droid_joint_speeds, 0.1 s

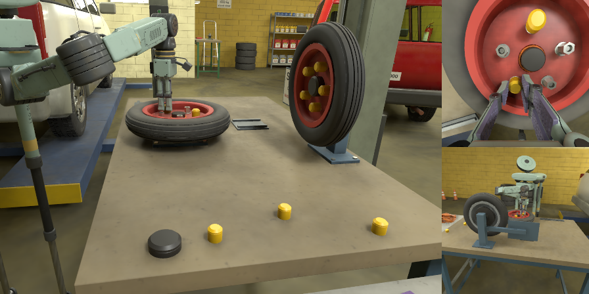R joints 34 104 -72 114 -70 99 85, 598 185 103, 0 0 -100, -1 -100 0, 24. Torso joints 619. Base. Camera 914 -836 357, -12 93 -35, 99 14 3

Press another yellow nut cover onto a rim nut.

[0.00, 0.00, -0.01, 0.01, -0.01, -0.01, 0.00, 0.89, -0.002, 0.000, 0.000, 0.00]
